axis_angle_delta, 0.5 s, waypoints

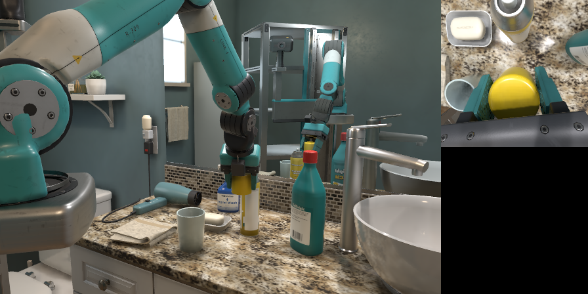R 637 263 184, 19 40 -90, 90 -44 0, 52. Camera 376 -552 415, 24 96 -16, 97 -24 0

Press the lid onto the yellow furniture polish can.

position: 4.0 5.8 5.2; rotation: 0.17 -0.28 0.94 2.1; gripper: 4.7
